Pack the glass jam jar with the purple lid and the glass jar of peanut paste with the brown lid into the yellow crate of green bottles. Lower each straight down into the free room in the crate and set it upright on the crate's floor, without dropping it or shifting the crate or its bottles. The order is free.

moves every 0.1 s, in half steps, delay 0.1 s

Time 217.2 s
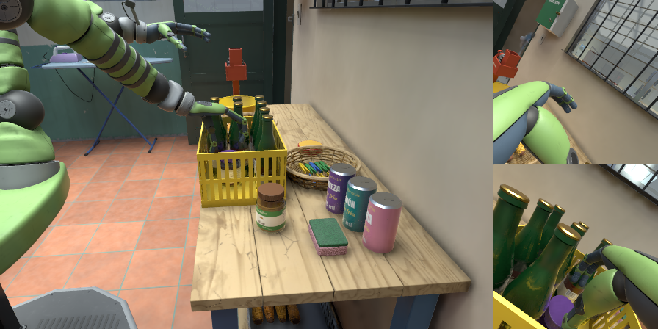C526 R483582466533594506592467519079t515494644i524588644m506588644e405490381 L461522510588535468461515409118t515527641i523390644m506390644e315471512

R504368487500508500500
R514390469500512500500
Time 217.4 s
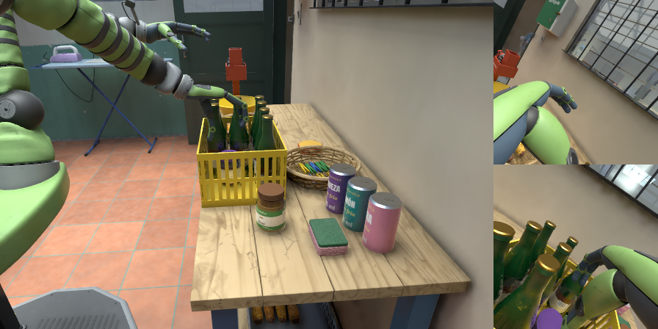C526 R483570465533594505593467517088t515489643i524593644m506592644e402486378 L461522510588535468461515409118t515527641i523390644m506390644e315470512

R525418451500512500500t500499500
R537452426500516500500
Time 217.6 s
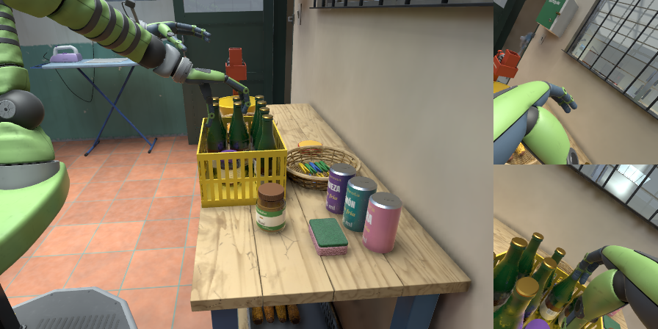C526 R485562462533594504593467514090t515488643i524593644m506593644e400484375 L461522510588535468461515409118t515527641i523390644m506390644e315470512

R550474407500520500500
R557492390500524500500
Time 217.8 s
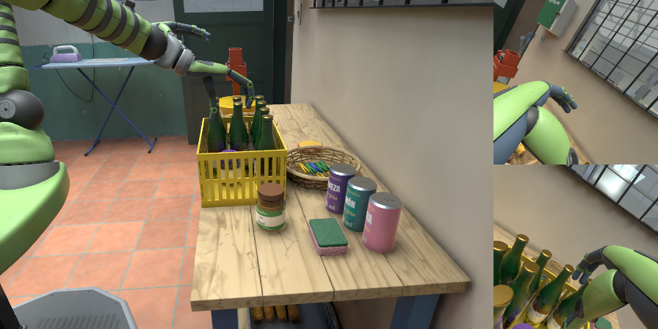C526 R489560455533594502594467509090t515488643i524593644m506593644e399483372 L461522510588535468461515409118t515527641i523390644m506390644e315470512

R562498384500524500500
R562508382500526500500
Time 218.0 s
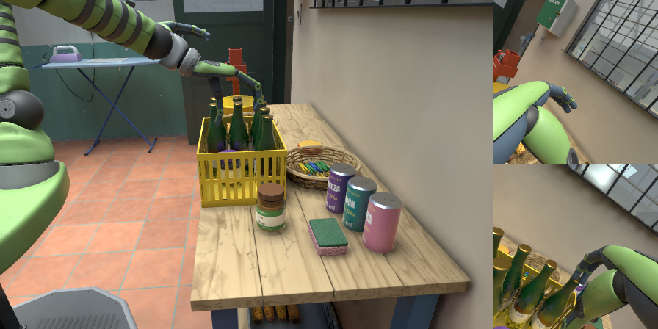C526 R495559445533594500594467502090t515488643i524593644m506593644e400483369 L461522510588535468461515409118t515527641i523390644m506390644e315470512

R562518382500526500500
R560536387500526500500
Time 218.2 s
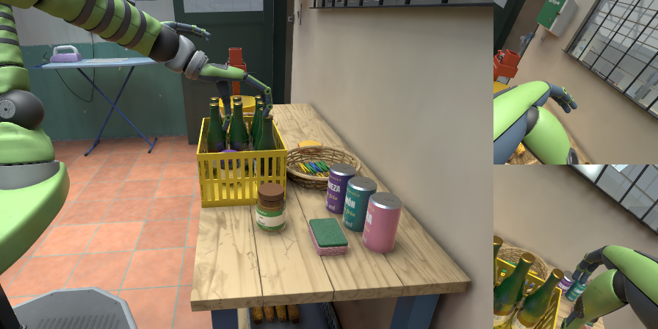C526 R500561435533594498594467495090t515488643i524593644m506593644e400483366 L461522510588535468461515409118t515527641i523390644m506390644e315470512

R556556394500524500500
R549576411500522500500
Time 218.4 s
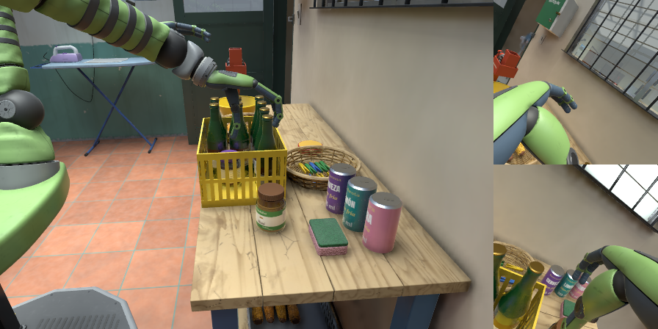C526 R505565425532594495594467488090t515488643i524593644m506593644e402485364 L461522510588535468461515409118t515527641i523390644m506390644e315470512

R539590427500518500500
R525586449500512500500
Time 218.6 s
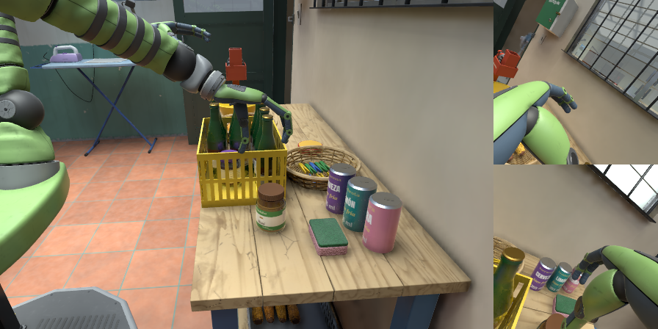C526 R508570419532595494593467483090t515488643i524593644m506593644e404486363 L461522510588535468461515409118t515527641i523390644m506390644e315470512

R516572465
R506546483
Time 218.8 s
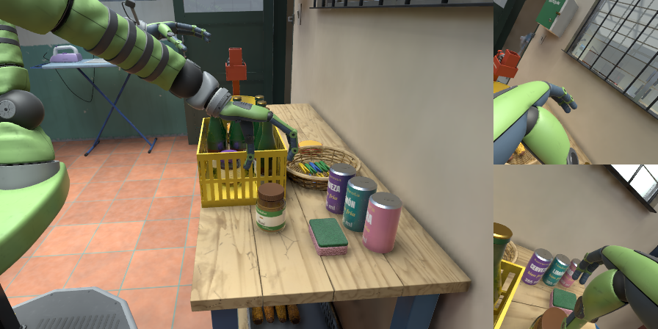C526 R511580414531595493592468480090t515488643i524593644m506593644e408489364 L461522510588535468461515409118t515527641i523390644m506390644e315470512

R501520492501502498500
hold
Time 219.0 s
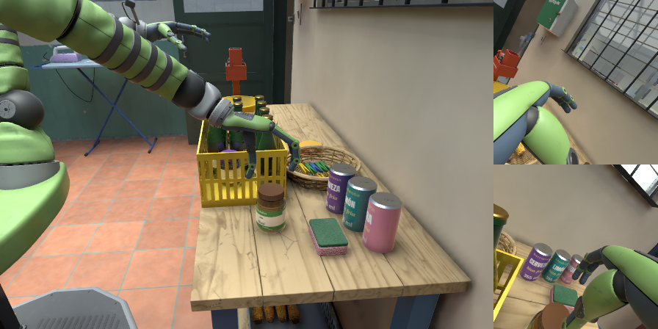C526 R511582414532595493592467479090t515488643i524593644m506593644e409490364 L461522510588535468461515409118t515527641i523390644m506390644e315470512

hold
R498498499
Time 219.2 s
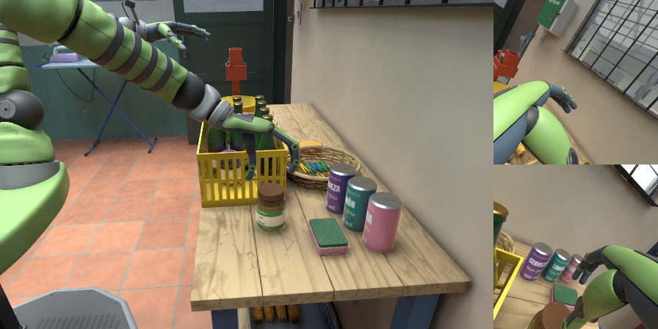C526 R511582414532594492592467479090t515488643i524593644m506593644e409490364 L461522510588535468461515409118t515527641i523390644m506390644e315470512

R498502499t500502500i500498500m500498500
R500520500t500502501m500499500
R500542500t500510503i499493500m500496500
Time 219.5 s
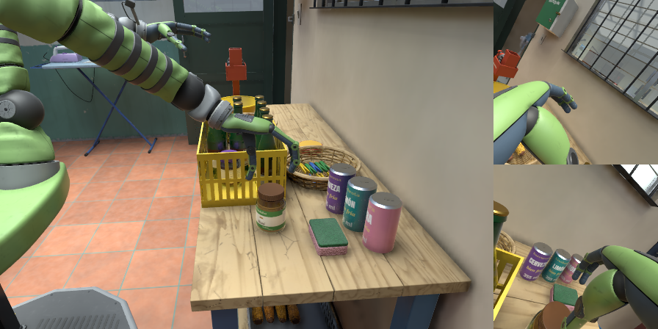C526 R511583414532594492592467479087t515490643i523592644m506592644e409491364 L461522510588535468461515409118t515527641i523390644m506390644e315470512

R498562499t500501500i500499500m500499500
R498572499t500506502i499495500m500497500
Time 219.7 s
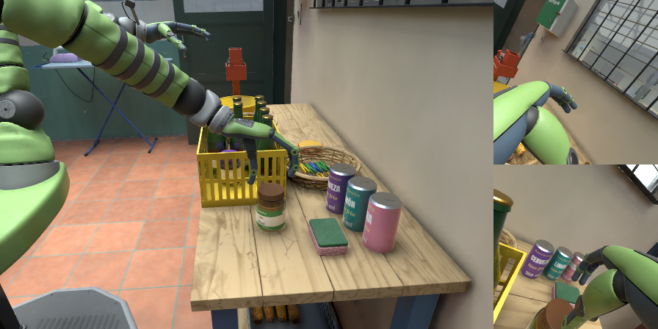C526 R511588414532594492592467479080t515494645i523589644m506590644e411493365 L461522510588535468461515409118t515527641i523390644m506390644e315470512

R499566497t500495498i500498500
R499552497t500499499m500496500
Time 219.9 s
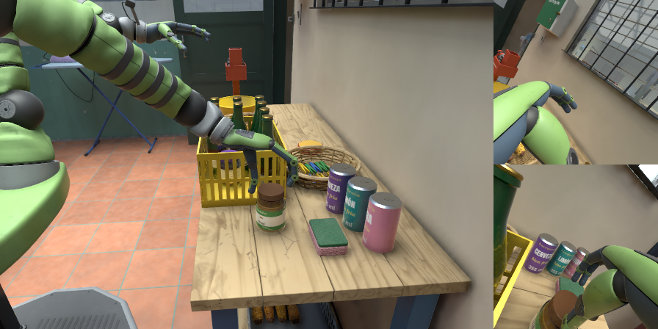C526 R511595414532594492592467479078t515495645i523587644m506589644e414495367 L461522510588535468461515409118t515527641i523390644m506390644e315470512

R499530497
Rt500502500
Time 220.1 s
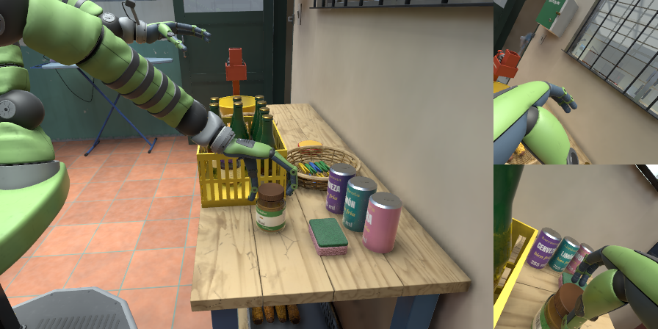C526 R511598414532594492592467479079t515493644i523587644m506587644e415497367 L461522510588535468461515409118t515527641i523390644m506390644e315470512

R498502499i500497500m500499500
Rt500510503i500491499m500495499
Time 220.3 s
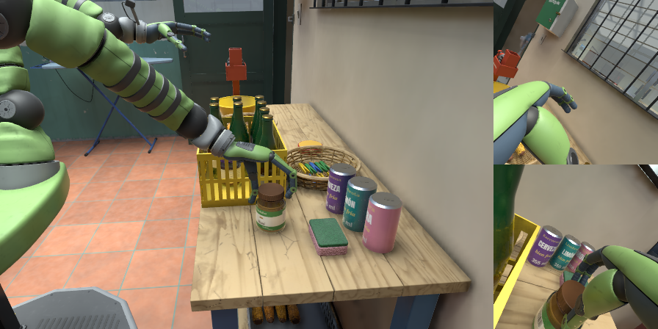C526 R511599414532594492592467479078t515493644i523586644m506586644e415497367 L461522510588535468461515409118t515527641i523390644m506390644e315470512

Rt500518504i499487498m500493498
Rt500498499i500499500m500498500
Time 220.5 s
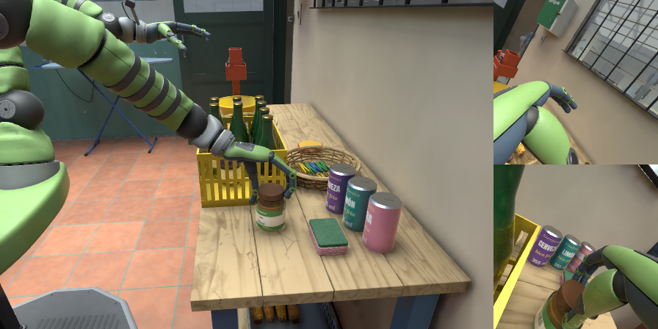C526 R511599414532594492592467479068t515498645i523581643m506582643e415497367 L461522510588535468461515409118t515527641i523390644m506390644e315470512

Rt500500499i500498500
Rt500511502i500491499m500497500
Rt501524505i499486498m500493499
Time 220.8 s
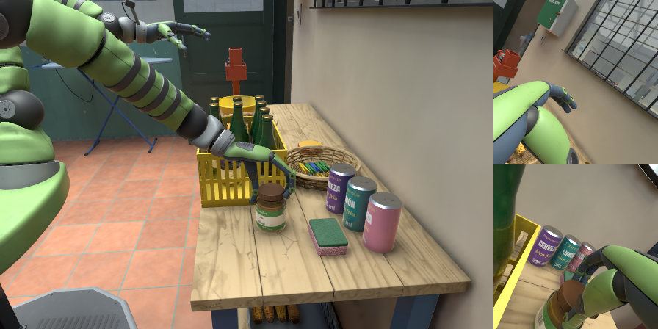C526 R511599414532594492592467479071t515496644i523581644m506583643e415497367 L461522510588535468461515409118t515527641i523390644m506390644e315470512

R498496499t501527504i499483497m500491498
R499482497t501526503i498481496m500490498
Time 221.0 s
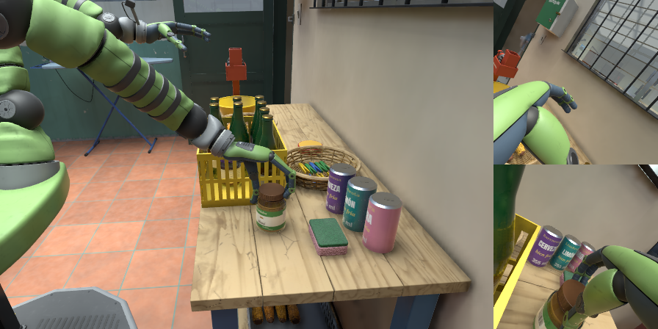C526 R511599414532594492592467479066t515500646i523581644m506582643e415497367 L461522510588535468461515409118t515527641i523390644m506390644e315470512

R499462497
R498432499502498501500
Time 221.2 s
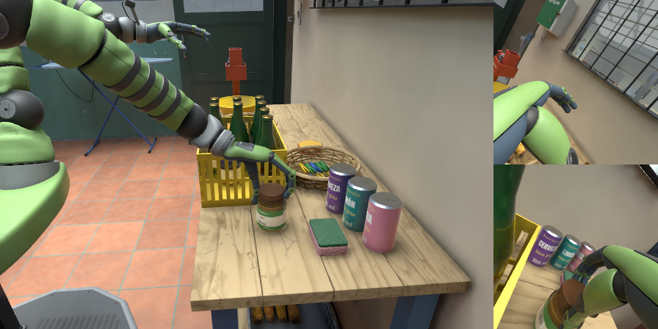C526 R511599414532594492592467479066t515501646i524581644m506582643e415497367 L461522510588535468461515409118t515527641i523390644m506390644e315470512

R497410501
R498384499500496500500
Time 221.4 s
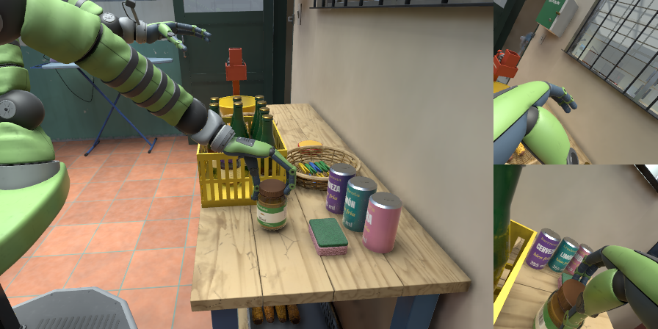C526 R511593414532595493592468479066t514500646i523581644m505581644e412493366 L461522510588535468461515409118t515527641i523390644m506390644e314470512

R496370499500494500500
R492362504500492500500
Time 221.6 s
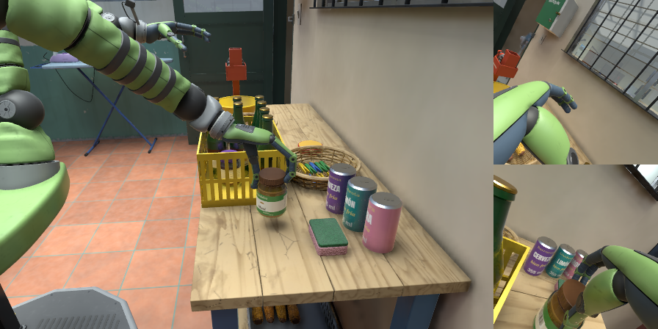C526 R511583414532595493593468480065t514501646i523581644m505581644e408489363 L461522510588535468461515409118t515527641i523390644m506390644e314470512

R488364511500492500500
R479372525500492500500
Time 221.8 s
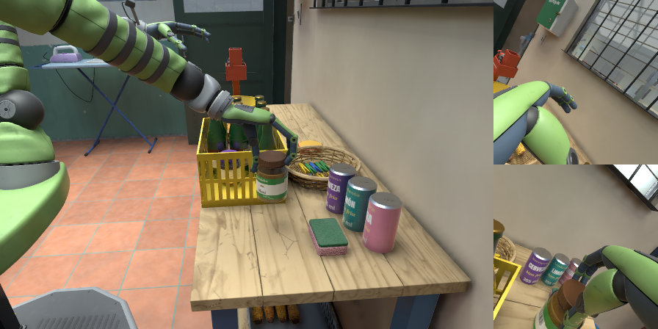C526 R511572414532595494593468482065t514501646i523581644m505581644e404486361 L461522510588535468461515409118t515527641i523390644m506390644e314470512

R471384537500492500500
R456410555500490500500
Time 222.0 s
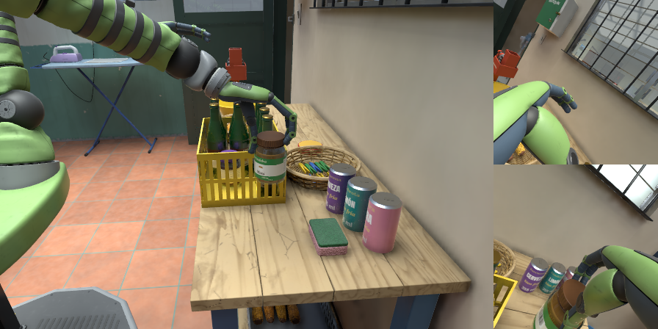C526 R509561416532595495593468484065t514501646i523581644m505581644e400483360 L461522510588535468461515409118t515527641i523390644m506390644e314470512

R445440570500492500500t503524503
R433470587500492500500
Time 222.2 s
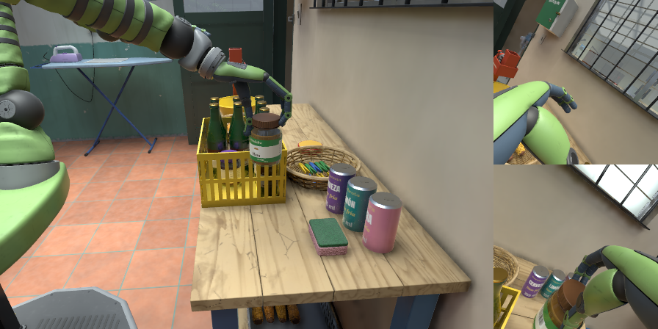C526 R506553421532595496594468487065t514501646i523581644m505581644e398481361 L461522510588535468461515409118t515527641i523390644m506390644e315470512

R426488596500492500500
R426500598500492500500
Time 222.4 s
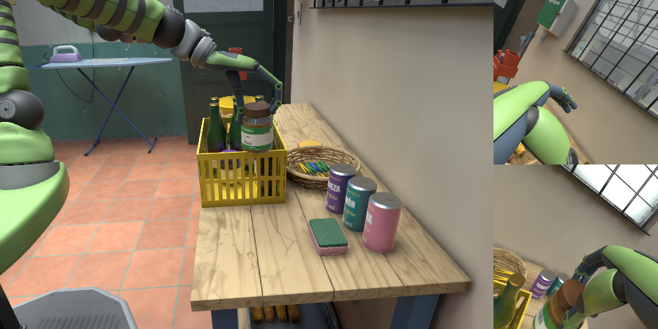C526 R500551429532595496594468489065t515500646i523581644m505581644e396480364 L461522510588535468461515409118t515527641i523390644m506390644e315470512

R430502591500494500500
R441502575500496500500
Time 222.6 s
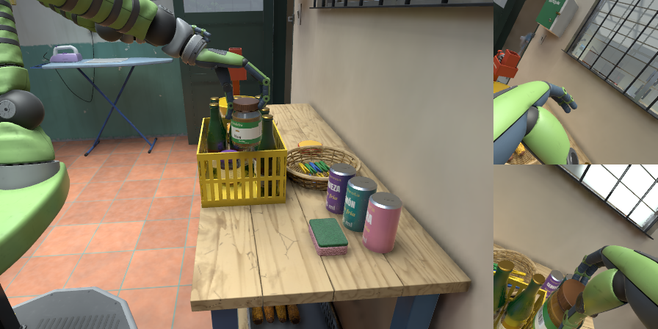C526 R494552438532595497594468492065t516500646i523581644m505581644e396480368 L461522510588535468461515409118t515527641i523390644m506390644e315470512

R454500556
R470498532
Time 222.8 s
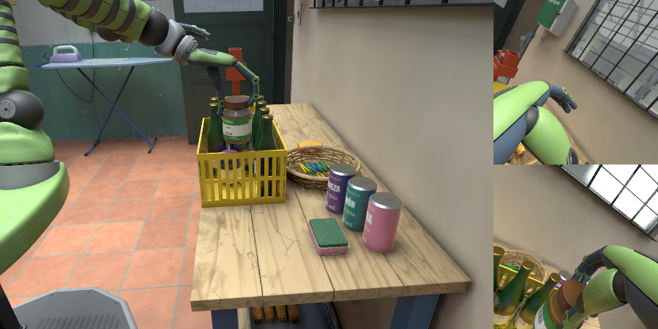C526 R489552445532595497594468493065t516500646i523581644m505581644e395480371 L461522510588535468461515409118t515527641i523390644m506390644e315470512

R484498516
hold
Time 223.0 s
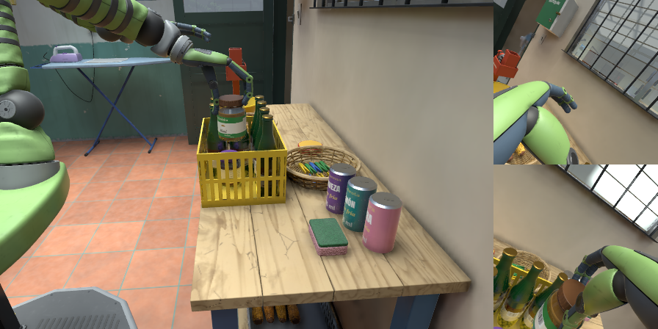C526 R487553448532595497594468493065t516500646i523581644m505581644e395480372 L461522510588535468461515409118t515527641i523390644m506390644e315470512

hold
hold
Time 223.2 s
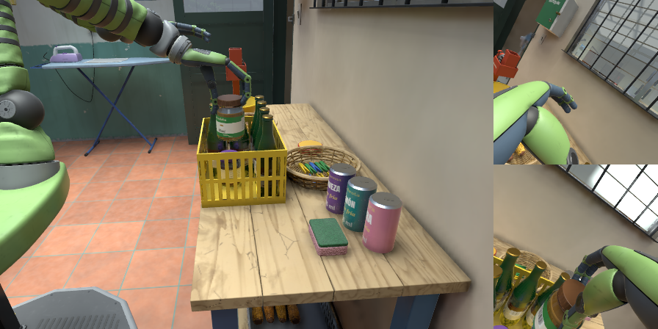C526 R487553448532595497595468493065t516500646i523581644m505581644e395480372 L461522510588535468461515409118t515527641i523390644m506390644e315470512

R496512499501500498500
R494532498499502497500
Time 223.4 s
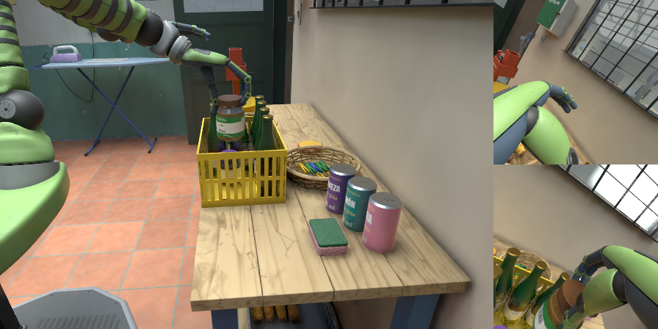C526 R487553448532595497595468493065t516500646i523581644m505581644e395480372 L461522510588535468461515409118t515527641i523390644m506390644e315470512

R494562498
R494580498499502497500
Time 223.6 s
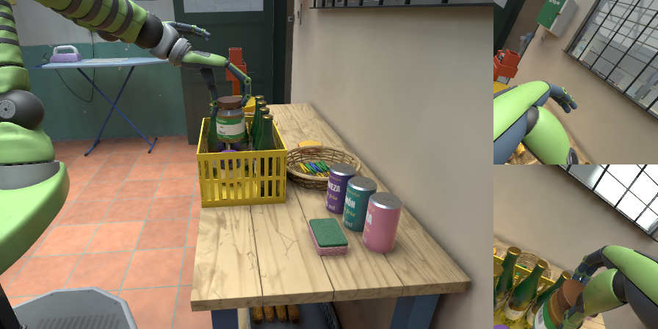C526 R487556448532595497594467492065t516500646i523581644m505581644e396481373 L461522510588535468461515409118t515527641i523390644m506390644e315470512

R497592497t500524503
R496598499
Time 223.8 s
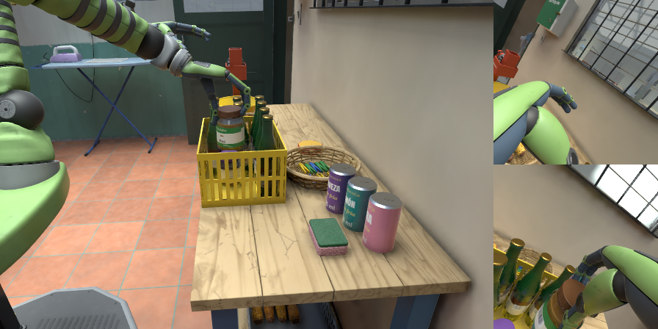C526 R487564448533594496594467492065t516500646i523581644m505581644e398483375 L461522510588535468461515409118t515527641i523390644m506390644e315470512

R498598499e537534523
R499598497
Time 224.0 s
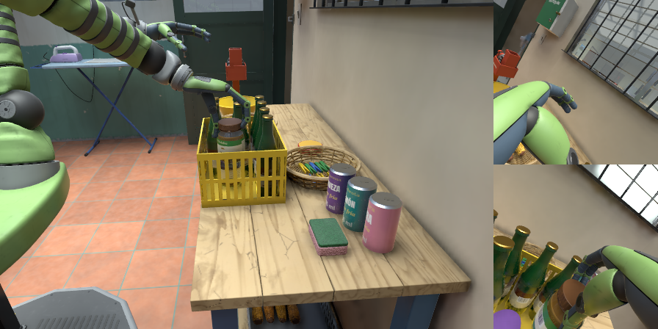C526 R486573448533594496594467492065t515501646i523581644m505581644e401485377 L461522510588535468461515409118t515527641i523390644m506390644e315470512

R497596497
R497590497
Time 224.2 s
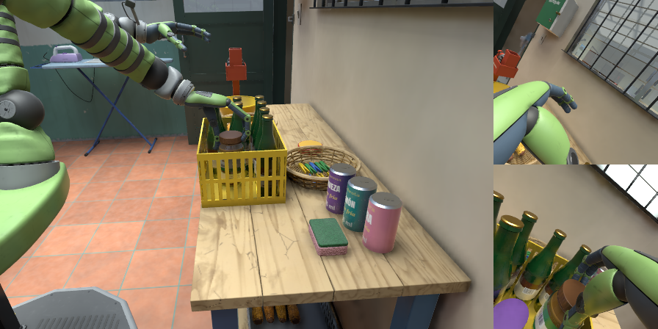C526 R487582448533594496594467492065t515501646i523581644m505581644e404489379 L461522510588535468461515409118t515527641i523390644m506390644e314471512

R496576499
R496560499
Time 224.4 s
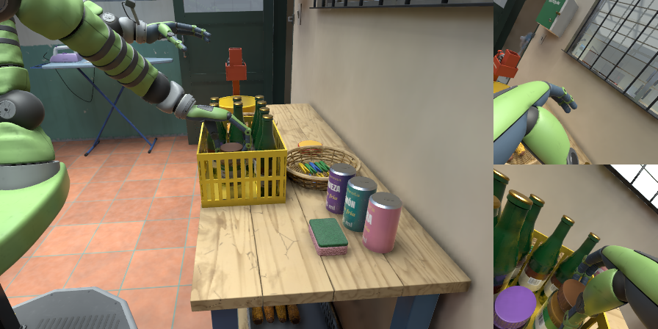C526 R486590448533594496594467492065t515501646i523581644m505581644e407491382 L461522510588535468461515409118t515527641i523390644m506390644e314471512

R499540497
R499526497
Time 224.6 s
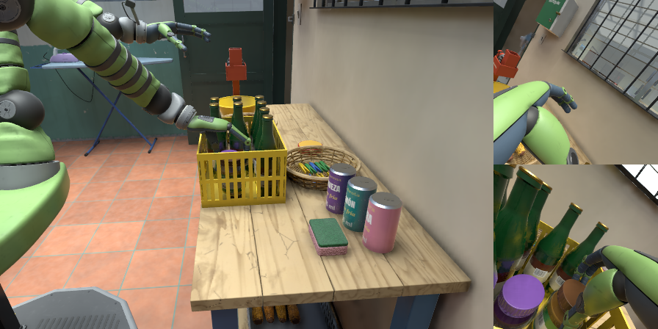C526 R486595448533594496594467492065t515501646i523581644m505581644e409493383 L461522510588535468461515409118t515527641i523390644m506390644e314471512

R499512497
hold
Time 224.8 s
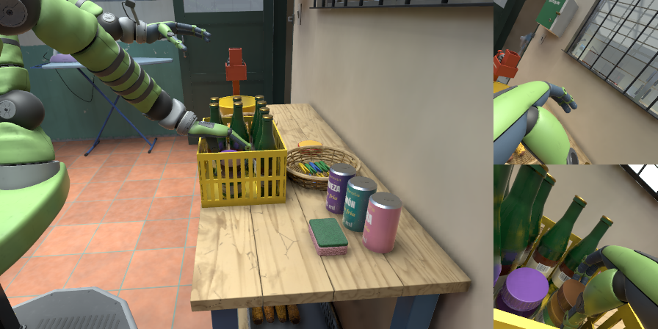C526 R487598448533594496594467492065t515501646i523581644m505581644e409494384 L461522510588535468461515409118t515527641i523390644m506390644e314471512

hold
hold
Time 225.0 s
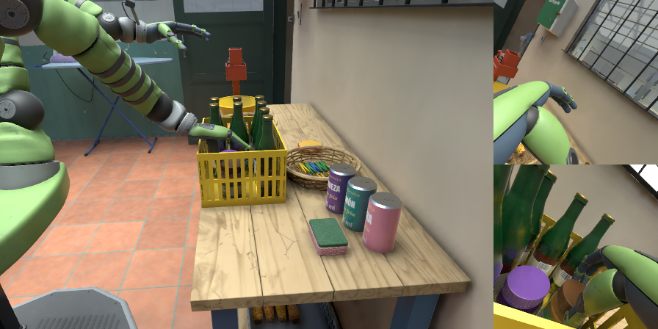C526 R487598448533594496594467492068t514499646i523582644m505582644e409494384 L461522510588535468461515409118t515527641i523390644m506390644e314471512

R498502499t501512502i499490499m500495499
Rt499500500i500499500m500499500
Rt500499500i500501500m500501500
Rt500499500i500502500m500502500
Rt500499500i500502500m500502500
R497500497t500498500i500502500m500502500
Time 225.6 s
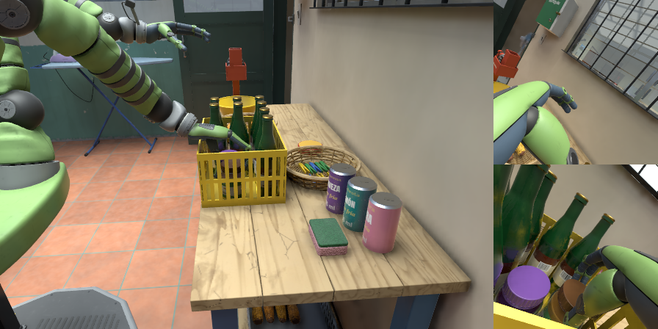C526 R487598448533594496594467492070t514498646i523583644m505584644e409494384 L461522510588535468461515409118t515527641i523390644m506390644e315471512

Rt501494498i500506500m500506500
hold
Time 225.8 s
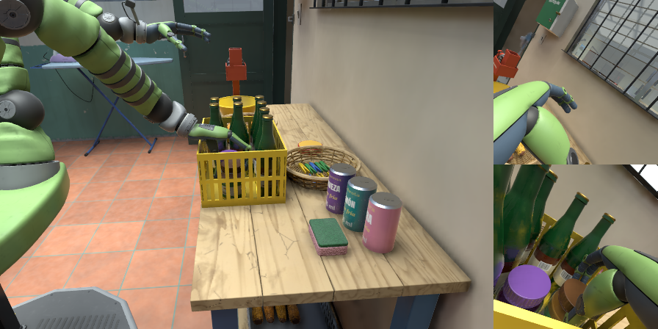C526 R486598448533594496594467492073t514497645i523585644m505585644e409494384 L461522510588535468461515409118t515527641i523390644m506390644e315471512

R499490497t501497499m501503500
R498476499
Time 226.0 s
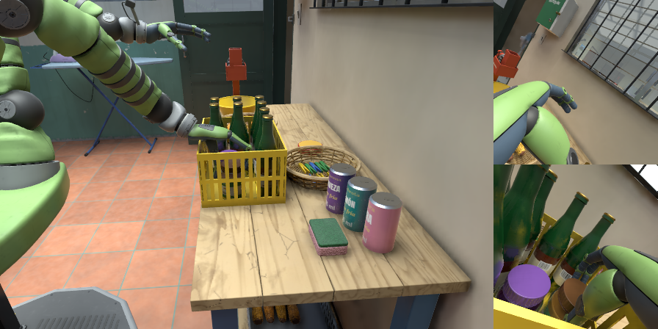C526 R486598448533594496594467492081t515493644i523589644m505589644e409494384 L461522510588535468461515409118t515527641i523390644m506390644e315471512

R498456499
R498438499t500500499
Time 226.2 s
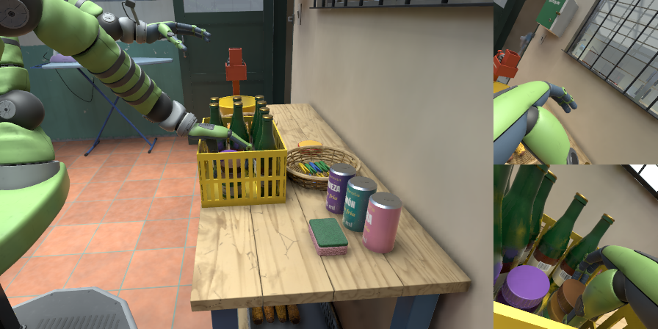C526 R486596448533594496594467492082t515493644i523589644m506589644e408493383 L461522510588535468461515409118t515527641i523390644m506390644e315471512

R499418497
R499396497
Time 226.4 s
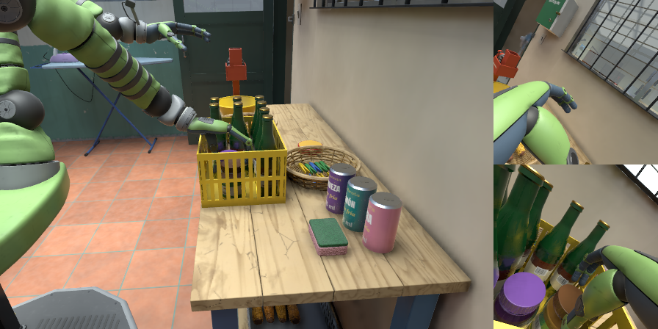C526 R486591448533594496594467492082t515492643i523589644m506589644e406490381 L461522510588535468461515409118t515527641i523390644m506390644e314471512

R496384494t500494501i500507500m500507500
R490378491499500497500t500491501i500509500m500509500
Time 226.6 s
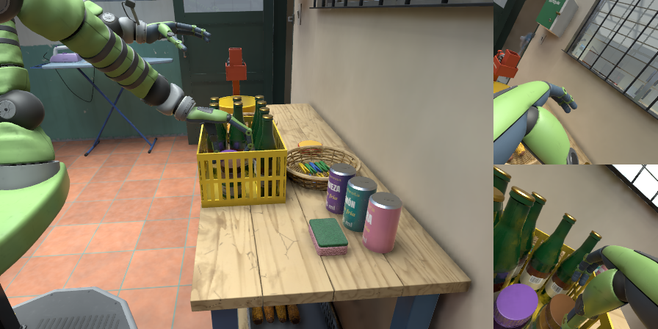C526 R486582448533594496594467492081t515493644i523590644m506590644e403487378 L461522510588535468461515409118t515527641i523390644m506390644e315471512

R477384480500496494500t500492500
R459392463500488487500t500498499
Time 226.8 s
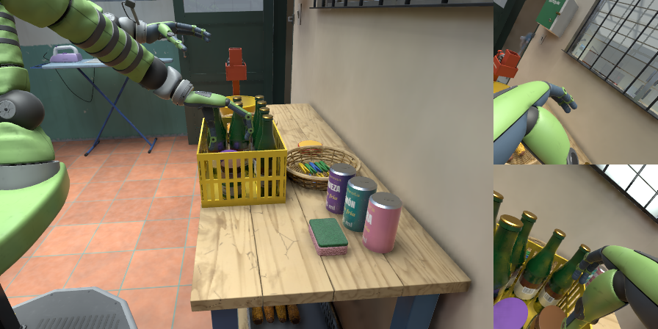C526 R486572447534594496594466492095t515487645i524597644m506597644e398483375 L461522510588535468461515409118t515527641i523390644m506390644e315471512

R439408444502482480500t500497498
R422424430502478473500
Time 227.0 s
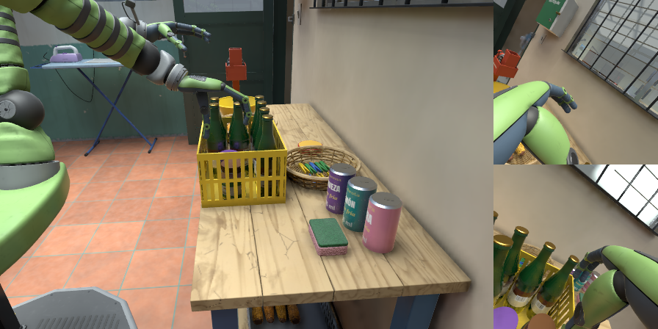C526 R482563444538593498593462496098t515485644i524598644m506598644e392478368 L461522510588535468461515409118t515527641i523390644m506390644e315471512

R413440420503476472500
R410452415503474472500t500498498
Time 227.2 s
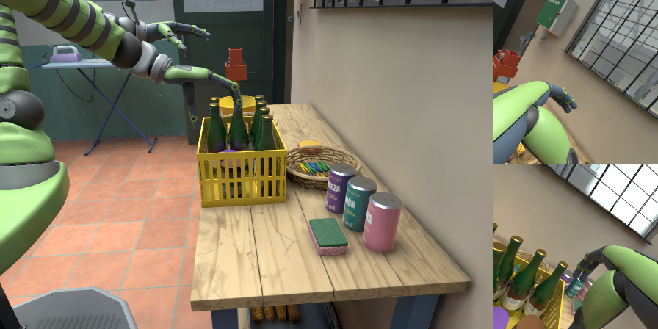C526 R476556438546589501589454501099t515484644i524598644m506598644e383473360 L461522510588535468461515409118t515527641i523390644m506390644e315471512

R408462415503474472500
R411466418502476473500
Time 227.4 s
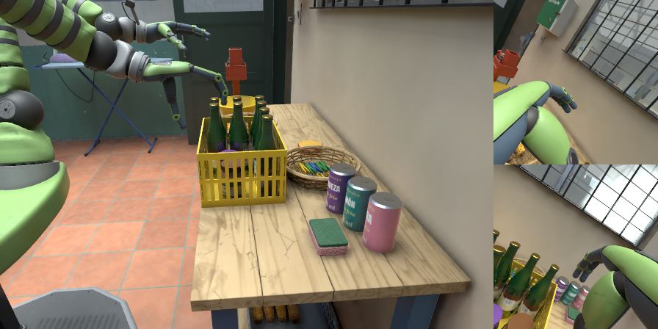C526 R469552431553585506584447508100t515483643i524598644m506598644e374470351 L461522510588535468461515409118t515527641i523390644m506390644e315471512

R421472427502480480500
R435476441501486485500
